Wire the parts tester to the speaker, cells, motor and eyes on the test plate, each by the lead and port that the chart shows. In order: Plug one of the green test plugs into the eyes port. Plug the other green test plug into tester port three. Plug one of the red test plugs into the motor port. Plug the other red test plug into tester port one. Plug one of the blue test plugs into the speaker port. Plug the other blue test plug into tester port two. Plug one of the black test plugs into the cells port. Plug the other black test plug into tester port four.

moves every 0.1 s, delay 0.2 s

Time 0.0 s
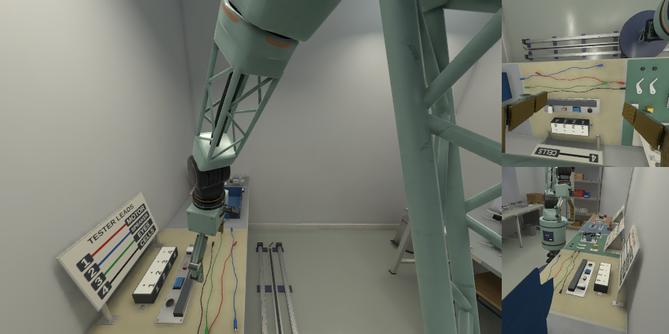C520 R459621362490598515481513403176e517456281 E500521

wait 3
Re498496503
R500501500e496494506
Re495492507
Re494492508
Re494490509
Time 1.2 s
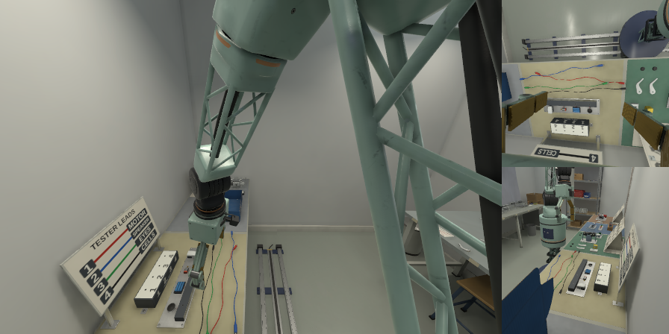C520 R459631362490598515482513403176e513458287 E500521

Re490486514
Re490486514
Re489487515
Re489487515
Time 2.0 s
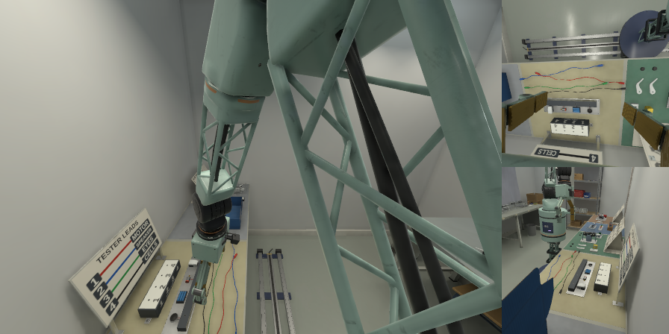C520 R459649362490598515482512403176e504465299 E500521

Re489489515
Re489489515
Re489489515
Re490491514
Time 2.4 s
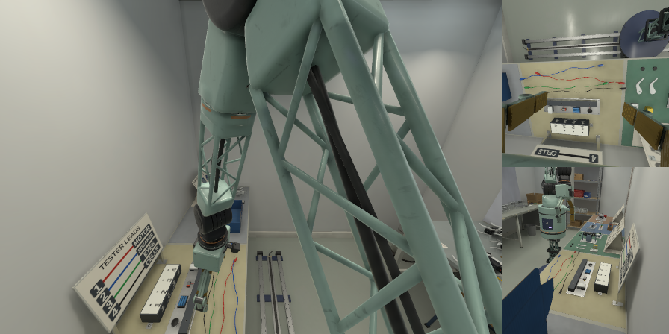C520 R459658362490598515482512403176e499470306 E500521

R500499500e492492512
Re493494509
Re495495507
Re496496506
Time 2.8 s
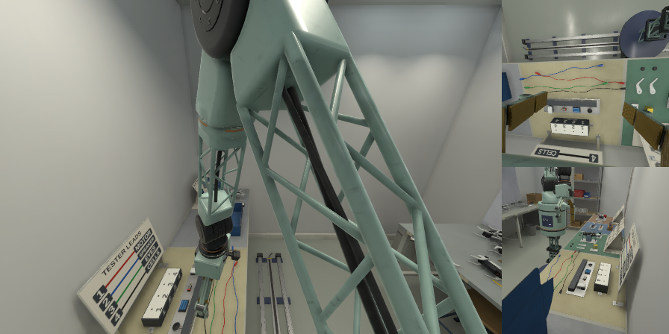C520 R459665362490598515482512403176e495474311 E500521

R500499500
Re498498503
hold
hold
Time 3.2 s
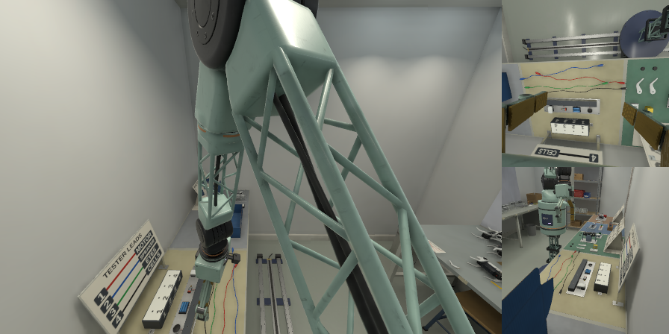C520 R459668362490598515482513403176e494475313 E500521

hold
hold
B502500500
B508500500
B519500500
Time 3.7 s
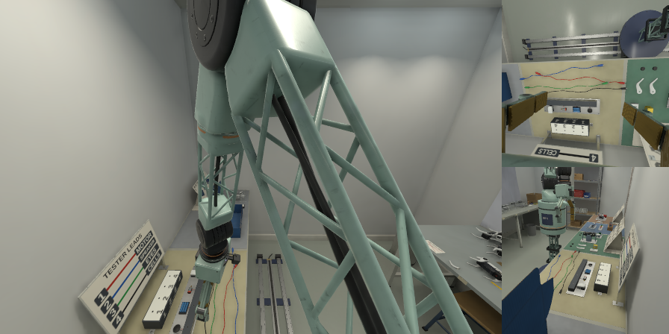C520 R459668362489598515481513403176e494475314 E500521

B530500500
B539499500
B547499500
B554500500
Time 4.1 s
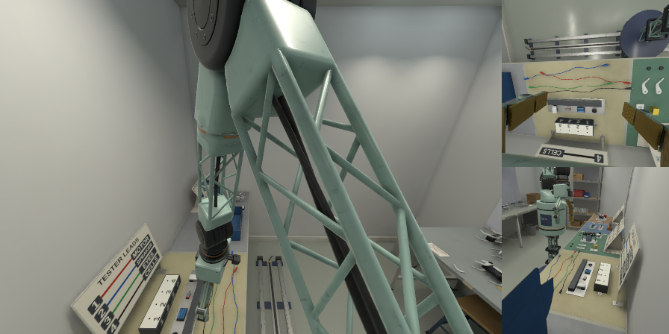C520 R459668362489598515482513403176e494475313 E500520

B560500500
B563499500
B565499500
B565500500
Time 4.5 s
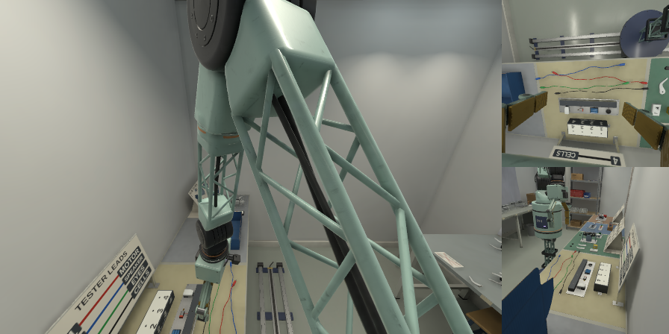C520 R459668362489598515482513403176e494475313 E500521

B563500500
B559499500
B554499500
B547500500
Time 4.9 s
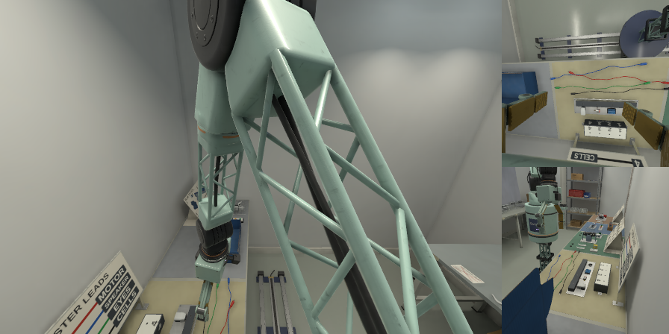C520 R459668362490598514482512403176e494475313 E500521

B539500500
B530500500
B520500500
B509500500
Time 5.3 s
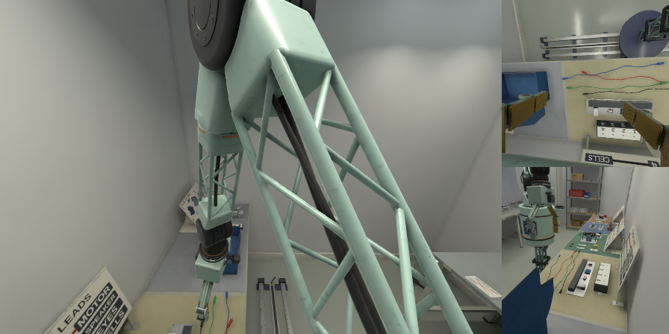C520 R459668362489598514482512402176e494475313 E500521

hold
hold
hold
hold
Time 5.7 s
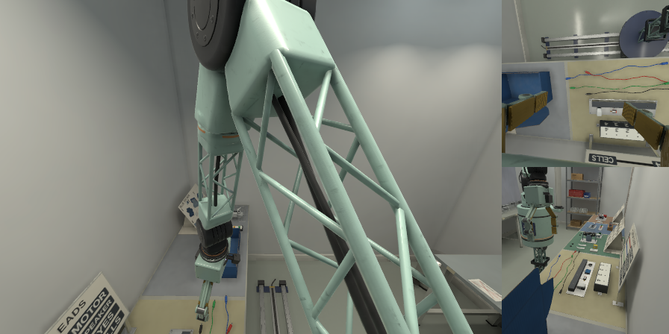C520 R459668362489598515482512403176e494475314 E500521

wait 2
E512513
E537540
E570575
E598606
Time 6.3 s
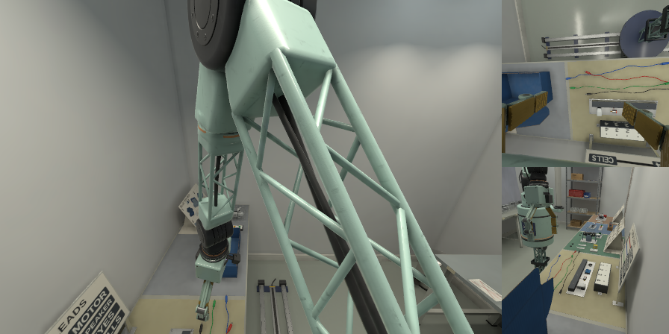C521 R462667363490598515479513403176e496475313 E501522

E615624
E616626
E601609
E571578
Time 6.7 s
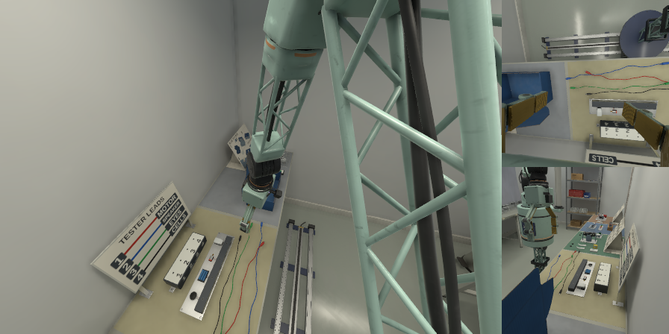C546 R518658368496598518443513419176e529465309 E524547

hold
hold
hold
hold
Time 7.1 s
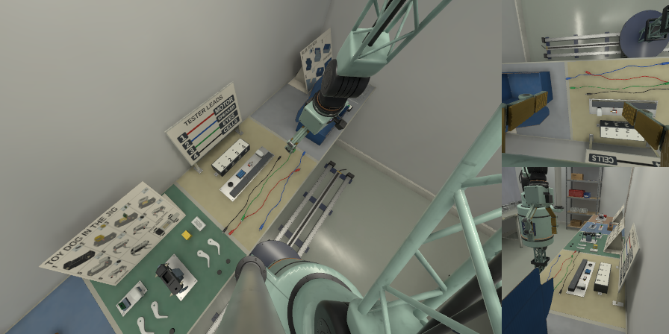C565 R557652359502598518422513439176e551460300 E541565

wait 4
R500501500
R500502501500499500500
R499503502500497499500
R499504502501496499500
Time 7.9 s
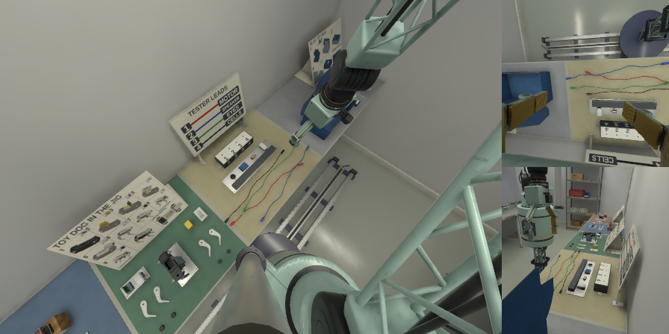C565 R559652359502598518421513440176e552460300 E542566

R499505503501496499500
R499506503501495498500
R497507504501493498500
R496509504501492498500
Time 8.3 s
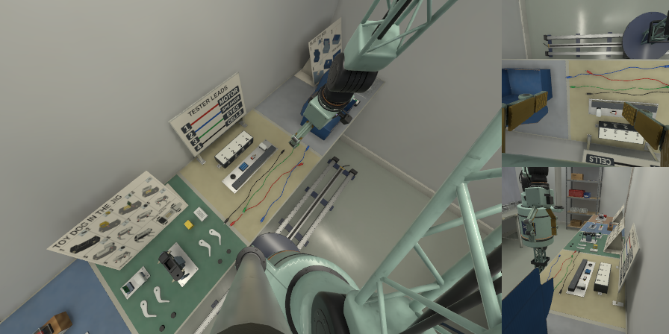C565 R558654360502598519425514435176e551461302 E542566

R496510505501492499500
R494511506502491499500
R491511506502490499500
R489512505502489499500
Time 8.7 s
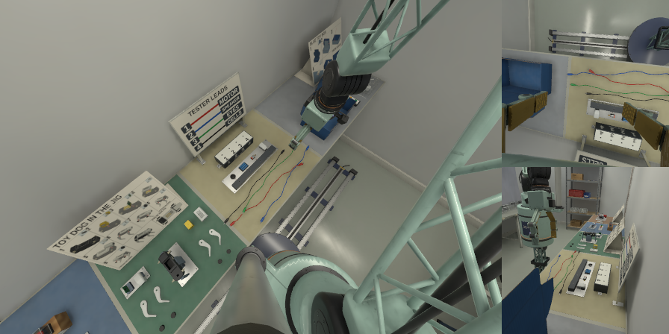C565 R556658362503598520434517427176e550464307 E542566

R487514505502488500500
R484515504502487500500
R481515503502486501500
R478516502502486502500
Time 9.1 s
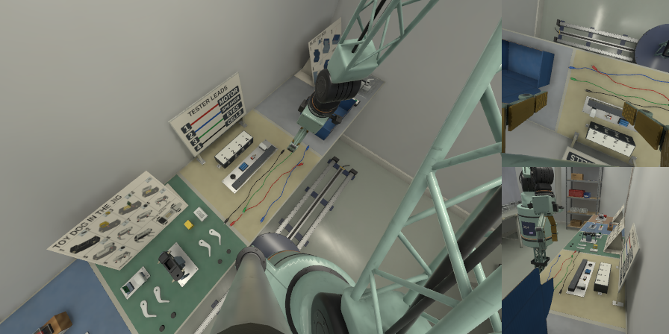C565 R552663364501597523447520417176e548469312 E542566

R476516500501485503500
R474517497501484504500
R471518495501484505500
R469518492500484505500
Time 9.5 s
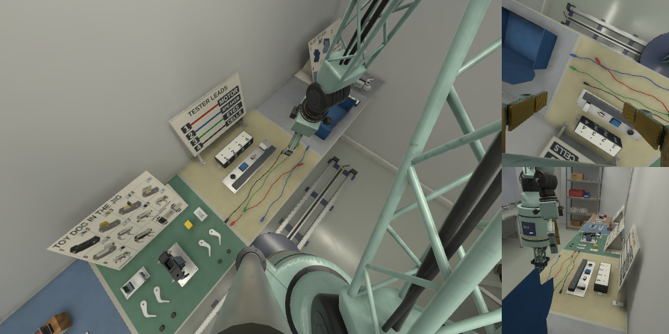C565 R542670365494597524466520408176e546474319 E542566

R468518488499484506500
R466517485499484507500
R466517482498484508500
R466515478498484508500
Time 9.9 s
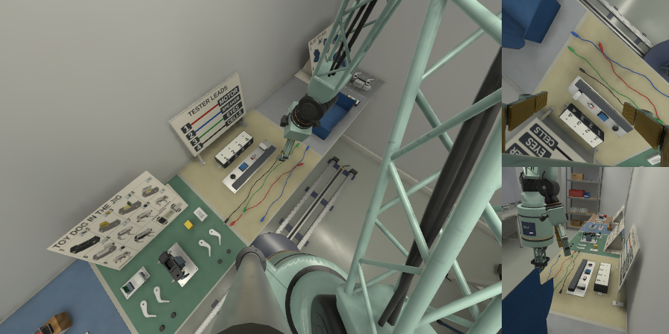C565 R529677362483596521488519403176e543480325 E542566

R467515474497484509500
R468514471496484509500
R469513468495484509500
R470511466494484509500
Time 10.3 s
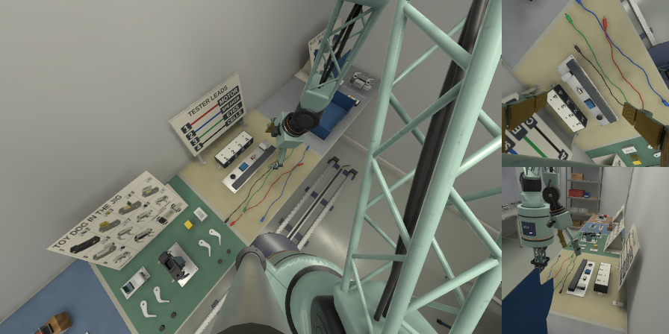C565 R515684353470595512509516402176e540487332 E542566

R473508464493485509500
R476507463493486509500
R479506462493486509500
R482505462493487509500
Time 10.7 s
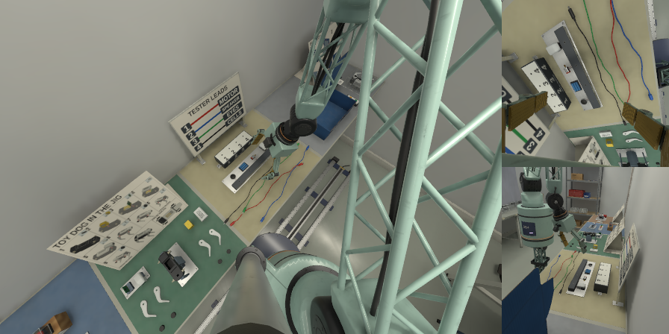C565 R502688338459591497530511405176e537493337 E542566

R484503463492488508500
R487502464492488507500
R490501466492489506500
R492500468493490506500
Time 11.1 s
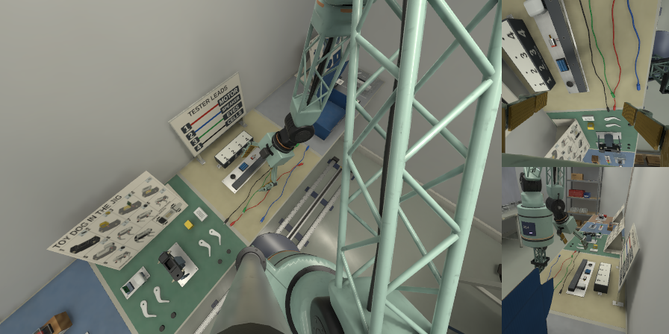C565 R494689323452586481546507412176e534500341 E542566

R494499470493491505500
R495499473493492504500
R497499477494493504500
R498498480495494503500
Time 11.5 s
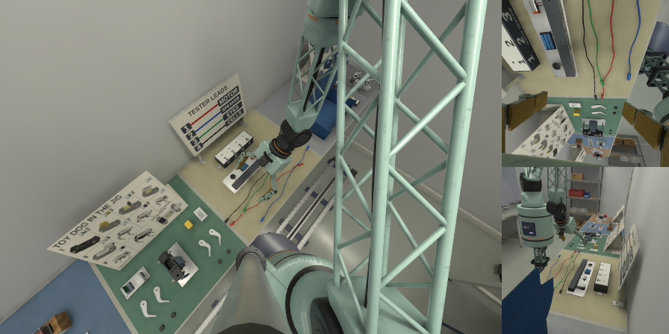C565 R491689309450580467558503419176e533504344 E542566

R499498483496494503500
R499499487496495502500
R500499490497497501500
R500499494498498501500
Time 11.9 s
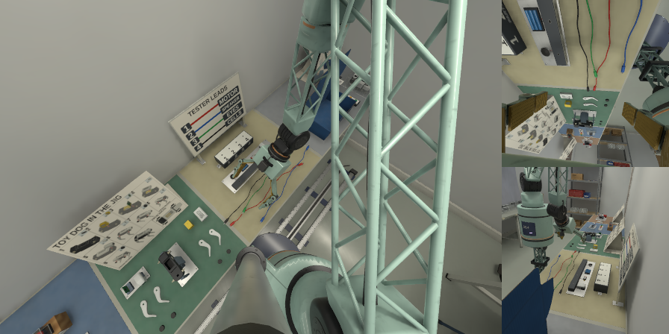C565 R490688301450576459565501424176e532507346 E542566

hold
hold
hold
hold
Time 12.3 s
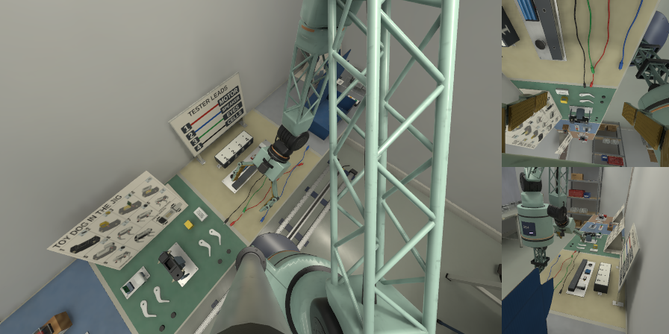C565 R490688299450574456567500425176e532508347 E542566

hold
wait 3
R500503501500500500460
R503515504499498500460
R506529507499495501460
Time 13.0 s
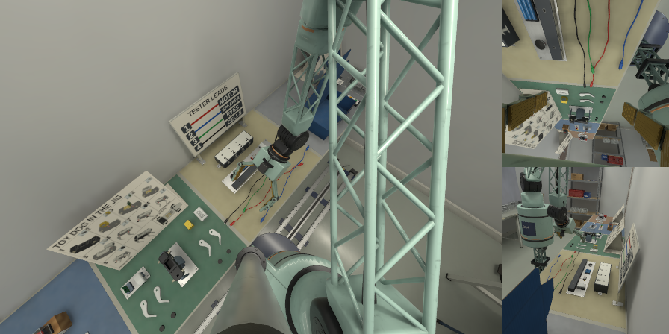C565 R490689299450574456567500426176e532508347 E542566

R507542508498490502460
R506546505499487502460
R501542500499487501460
R498534495500489500460
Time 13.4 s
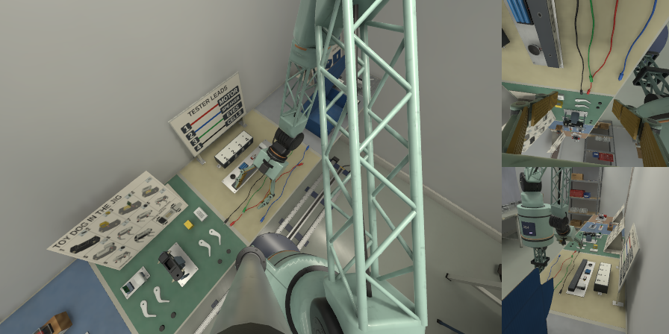C565 R493704302454571447576500435123e531526357 E542566

R496523493500492499460
R497514494500495499460
R498507497501498499470
hold
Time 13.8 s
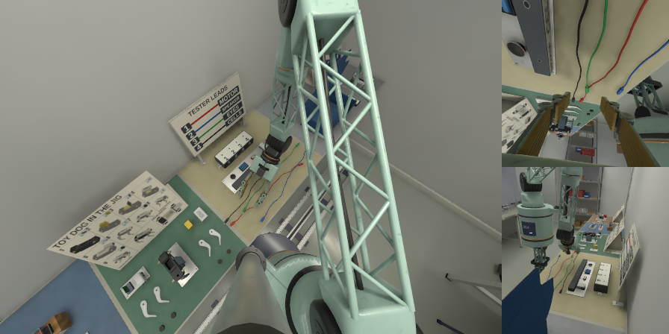C565 R492715300461570440584500445065e524539361 E542566

hold
hold
hold
R496507493502498499478
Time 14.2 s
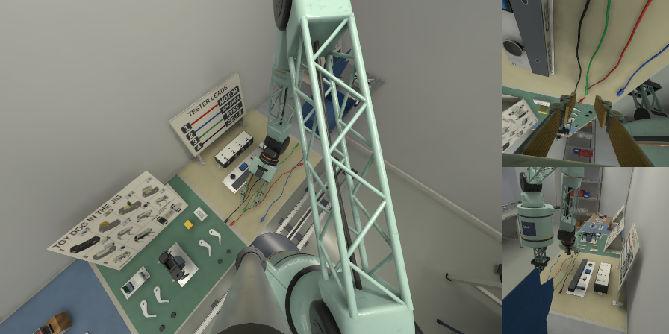C565 R492716299462570440584500446049e523539361 E542566

R492514486505495497500
R490519484506493496500
R492519487506493496500
R496518492504496498500
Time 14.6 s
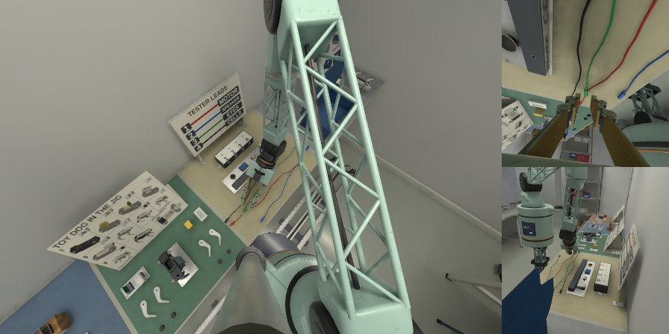C565 R489721295467574442587500451027e514541361 E542566

R498515497
R501508500
hold
R500500500
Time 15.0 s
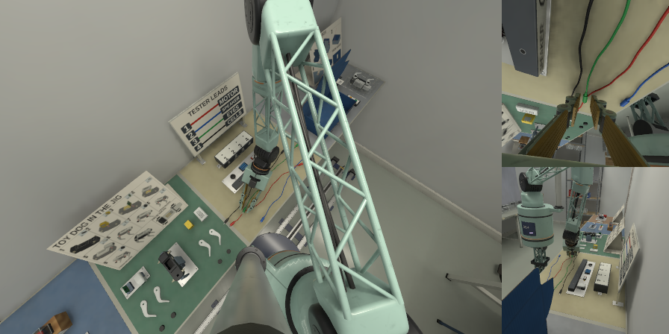C566 R488727293471577443589500454027e508546361 E542566

R500500500501500500472
hold
hold
hold
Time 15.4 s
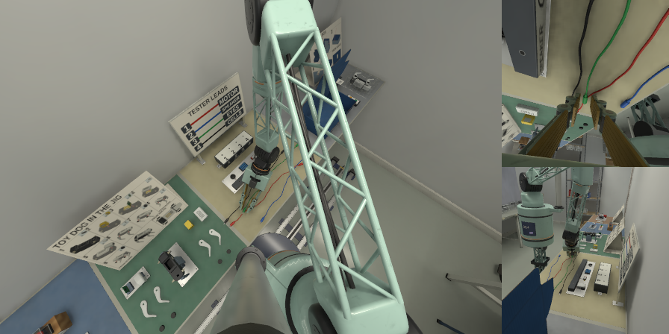C565 R488727293471577444589500454020e508546361 E542566

hold
hold
hold
hold
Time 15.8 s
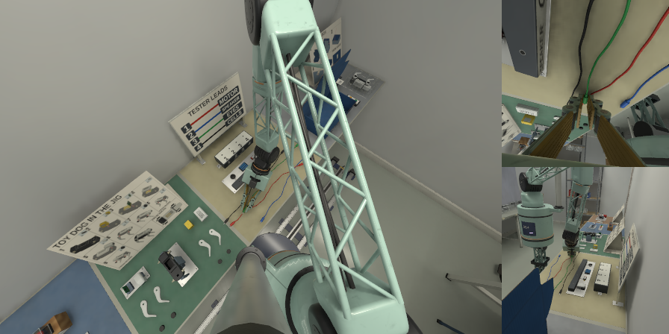C565 R488727293471577444589500454011e508546361 E542566

hold
hold
hold
hold
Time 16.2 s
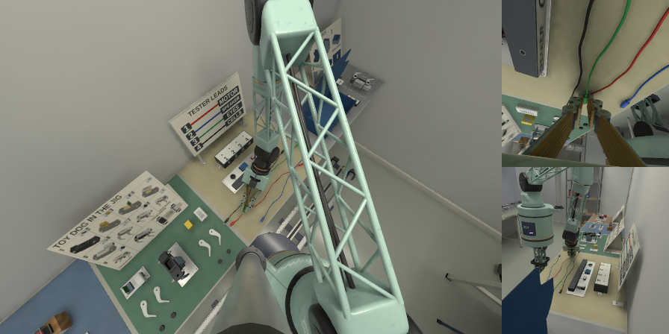C565 R488727293471577444589500454011e508546361 E542566

hold
R501488503
R504475507
R508465515503501504500
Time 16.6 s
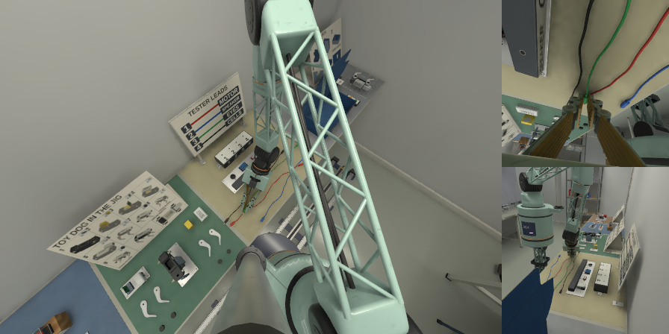C566 R488725293470577444589500454011e509544360 E542566

R511464520505502510500
R512470523507501515500
R512478522508500517500
R511485522509500517500
